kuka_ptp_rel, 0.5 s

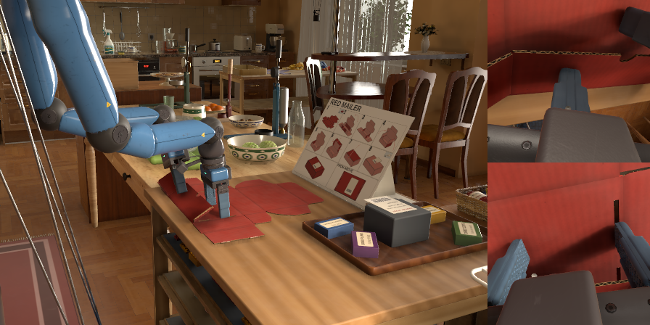R joints -20 13 75 -2 -83 24, 506 -71 796, 10 -1 -99, -7 -100 0, 94. L joints -10 1 91 22 -83 4, 451 64 818, 9 -40 -91, -10 -92 39, 0. Torso joints 737. Base. Camera -94 -1328 1310, 46 85 -27, 88 -47 1

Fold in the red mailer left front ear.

R: PTP_REL {A1 -0.05, A2 -0.14, A3 0.28, A4 -0.03, A5 -0.09, A6 0.05}
R: GRIP(94.0)
L: PTP_REL {A1 -0.06, A2 0.05, A3 -0.26, A4 0.01, A5 0.26, A6 -0.04}
